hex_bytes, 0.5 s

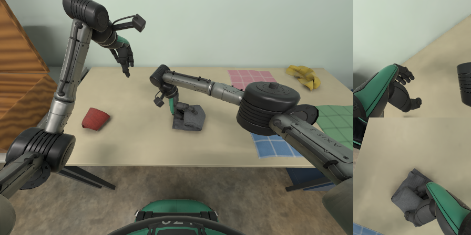R 69 455 363, 89 44 -14, -43 90 7, 29, tips 15 25 125, 21 68 125, 4 69 125, -13 69 122, -28 71 109. L -181 278 449, -1 100 0, 6 0 -100, 51, tips 15 -14 124, 21 -79 125, 4 -80 125, -12 -80 121, -27 -82 109. Base. Head 0 45. Camera 1283, 0 79 61, 100 0 0

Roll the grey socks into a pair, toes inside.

80985D7305857FA7FDA648007E78087FF81480180081480080081380080681380080080080080080080078F800800800800800800800800800800800800800800800800800800800800
